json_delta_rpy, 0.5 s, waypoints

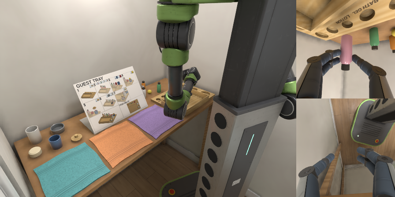R 168 -297 -13, 0 0 -100, -34 94 0, 55, tips 0 -37 146, 12 36 147, -12 36 147. L 553 -72 125, 80 -25 -54, 31 95 3, 25, tips 0 23 145, 12 -19 146, -12 -20 146. Base. Camera -519 574 677, 81 -32 -50, -38 -93 -2

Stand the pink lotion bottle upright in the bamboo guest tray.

{"right": {"position": {"x": -0.3, "y": 0.3, "z": 0.2}, "thumb": {"thumb_x": 0.0, "thumb_y": -0.9, "thumb_z": -0.2}, "index": {"index_x": 0.0, "index_y": 0.5, "index_z": 0.0}, "middle": {"middle_x": 0.0, "middle_y": 0.5, "middle_z": 0.0}}, "left": {"position": {"x": 9.3, "y": -3.8, "z": -36.0}, "rotation": {"roll": -0.1, "pitch": -0.1, "yaw": 0.3}, "grip": 0.08, "thumb": {"thumb_x": 0.0, "thumb_y": -9.1, "thumb_z": -3.2}, "index": {"index_x": 0.0, "index_y": 7.4, "index_z": -2.4}, "middle": {"middle_x": 0.0, "middle_y": 7.5, "middle_z": -1.6}}, "base": {"forward": -0.2, "left": 0.5, "turn_left": 0.0}}
